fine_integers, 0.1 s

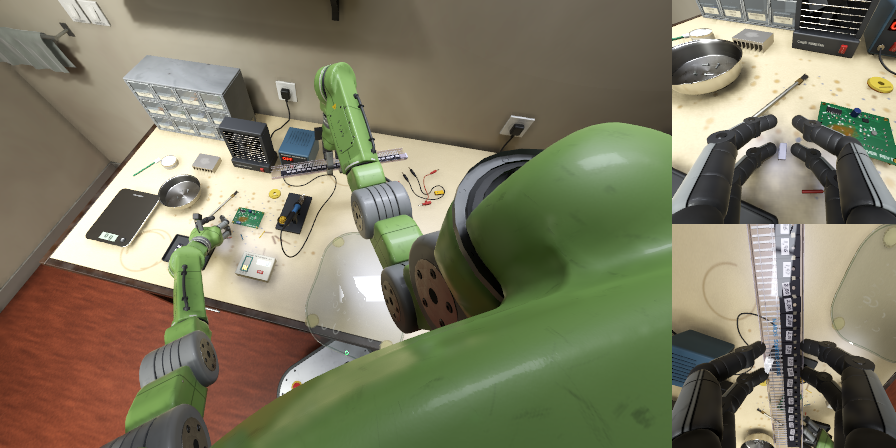R 574 -326 220, 1 2 -100, -93 37 0, 37, tips 17 -27 145, 18 26 145, -18 27 146, -18 -27 146. L 699 70 28, 73 -37 -58, -45 -89 0, 15, tips 18 16 147, 18 -15 147, -18 -16 147, -18 16 147. Head -32 60. Camera 91 -36 839, 42 -26 -87, -52 -85 0
57397,-32563,22026,-17500,25849,191,3701,1701,-2734,14527,1842,2567,14504,-1842,2658,14561,-1842,-2657,14569,69945,7038,2789,25434,-6084,13205,1531,1840,1584,14702,1842,-1548,14675,-1842,-1622,14692,-1842,1626,14717,-5517,10523

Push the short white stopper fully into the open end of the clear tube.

57411,-32538,22073,-17509,25859,184,2229,1719,970,12727,2342,-2333,11303,-1242,-2242,11661,-1242,2243,11669,69827,7179,2769,24990,-6907,12957,1542,1840,1592,14701,1842,-1559,14670,-1842,-1590,14681,-1842,1693,14687,-5526,10524
